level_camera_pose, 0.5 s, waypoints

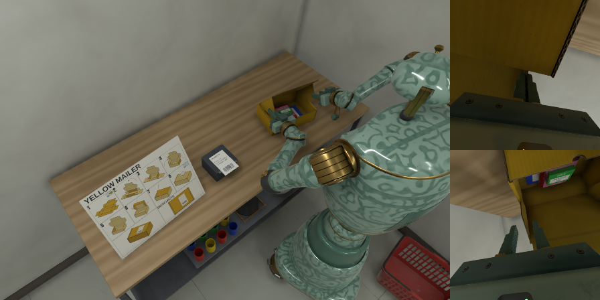R 455 1085 1135, -36 56 75, -90 -1 -43, 31. L 235 1139 1078, -45 10 89, -89 4 -46, 2. Base. Camera 2057, 1 80 60, 100 -1 0
R614771534464556575410499457031 L559785520455510589411504454002 B500500500

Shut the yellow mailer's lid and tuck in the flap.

R623763534457572554440522423035 L559785520455511589411504454003
